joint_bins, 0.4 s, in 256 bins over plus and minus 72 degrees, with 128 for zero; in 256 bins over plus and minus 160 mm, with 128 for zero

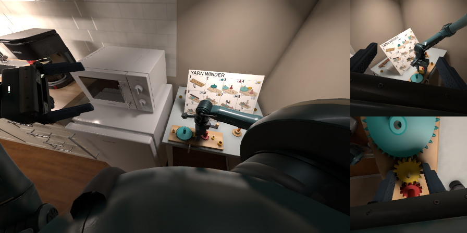R joints 12 55 -33 111 -129 87 -21, 359 -314 857, 1 -1 -100, 84 -55 1, 50. L joints 35 10 -1 113 97 -89 126, 413 51 1260, -2 -100 -7, -92 4 -38, 110. Torso joints 496. Base. Head -28 49. Camera 99 -36 1421, 59 -31 -75, -46 -89 0

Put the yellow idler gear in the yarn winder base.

127 127 129 127 127 128 134 94 128 128 128 128 128 128 128 255 128 128 128 128 128 128
